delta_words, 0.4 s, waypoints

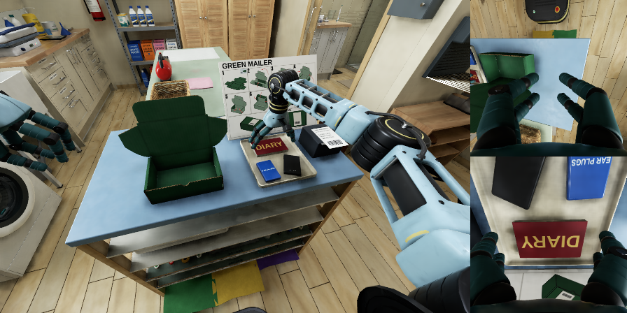R 140 425 523, 0 100 0, -97 0 -25, 112, tips 18 -79 123, 19 79 123, -19 80 123, -19 -79 123. L -375 252 264, 26 96 6, -93 27 -24, 29, tips 19 23 131, 19 -22 131, -19 -23 131, -19 22 131. Base. Camera 1352, 0 70 72, 100 0 0

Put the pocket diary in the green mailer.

R left 1 down 31 away 1 tipaway 0t500500501i500500500m500500500r500500500 L near 1 open 1i500500500m500500500r500500500 B500500500
